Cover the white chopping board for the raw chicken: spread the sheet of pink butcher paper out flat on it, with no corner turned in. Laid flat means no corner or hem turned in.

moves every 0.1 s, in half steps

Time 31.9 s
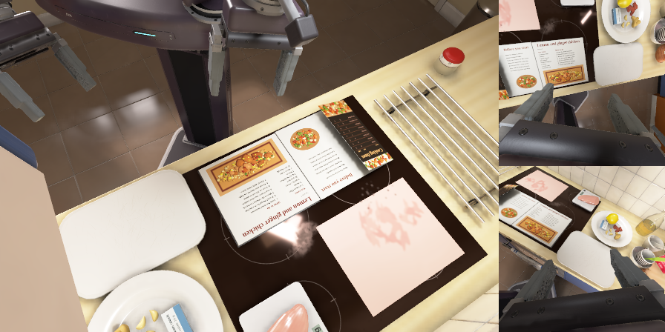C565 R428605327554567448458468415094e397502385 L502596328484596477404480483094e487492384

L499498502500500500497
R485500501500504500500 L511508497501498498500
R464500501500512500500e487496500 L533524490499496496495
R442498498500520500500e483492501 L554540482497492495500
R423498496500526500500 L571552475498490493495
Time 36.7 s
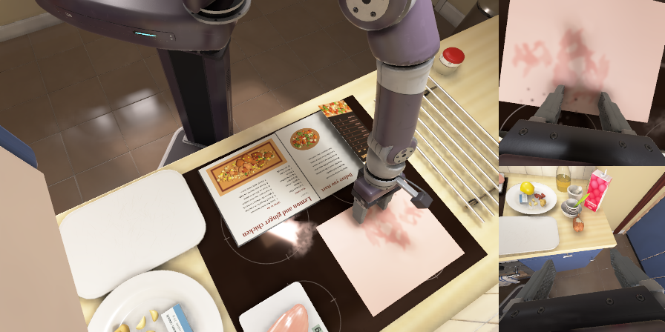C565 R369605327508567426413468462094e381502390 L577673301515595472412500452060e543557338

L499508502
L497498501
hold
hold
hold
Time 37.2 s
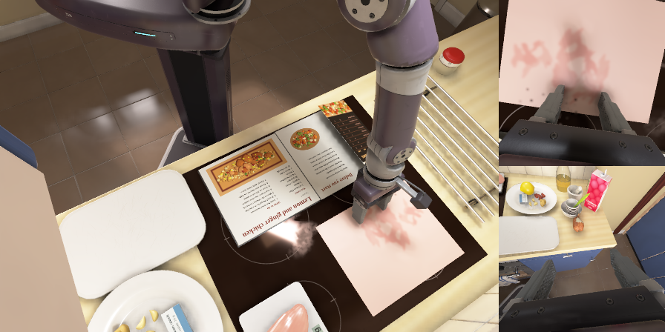C565 R369605327508567426413468462094e381502390 L577673301515595472412500452060e543557338

hold
hold
L499500502
L499504502
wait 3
L497504501500500500497
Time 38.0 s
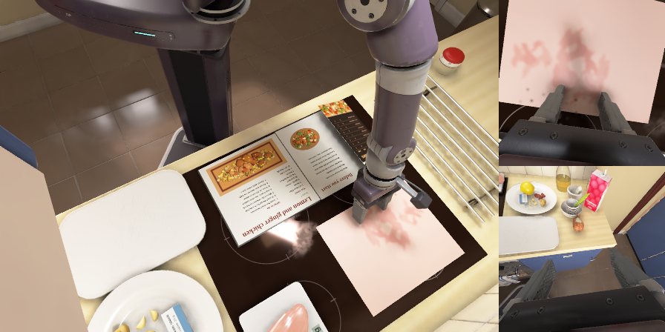C565 R368605327508567426413468462094e381502390 L577673301515595472412500452059e543558338

L497504501500500500509
L497504501500500500497
hold
L499504502500500500497
hold
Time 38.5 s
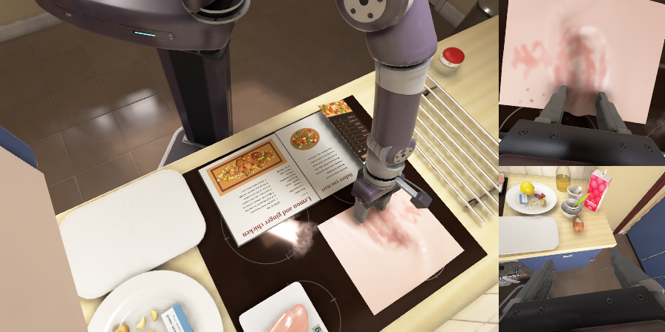C565 R368605327508567426413468462094e381502390 L577673300515595471412500452051e542558338

L497504501500500500497
hold
L497504501502500501497
hold
L497504501500500500497
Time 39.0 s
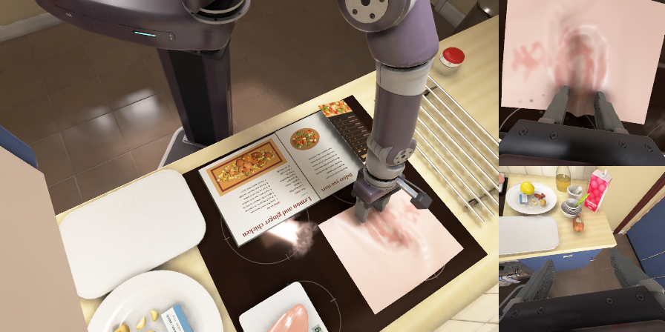C565 R368605327508567426413468462094e381502390 L577673300515595472412500452042e543558338

hold
L499504504500500500497
hold
L499504502500500500497
hold
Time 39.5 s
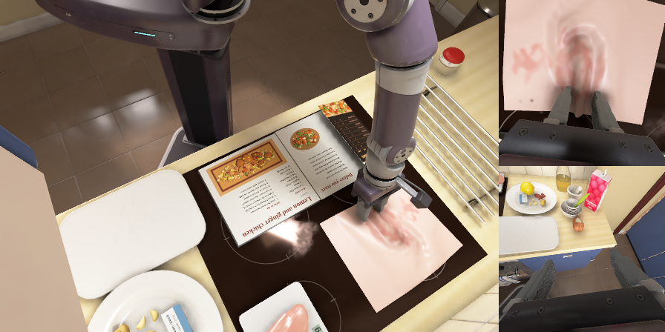C565 R368605327508567426413468462094e381502390 L577673301516595472413500451037e543558338

L497504501500502500497
hold
L497504501500500500497
hold
L497504501502500501497
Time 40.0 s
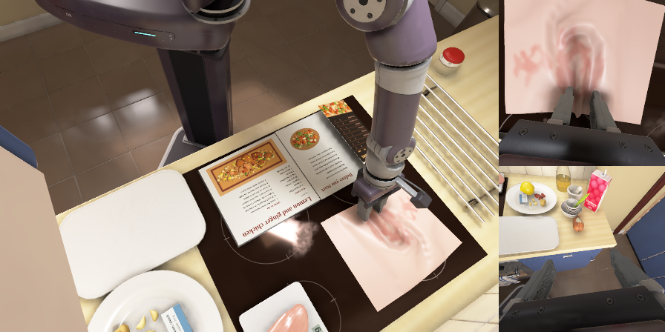C565 R368605327508567426413468462094e381502390 L577673300515595472412500452028e542558338

hold
L499504502500500500497
hold
L497504503500500500497
hold
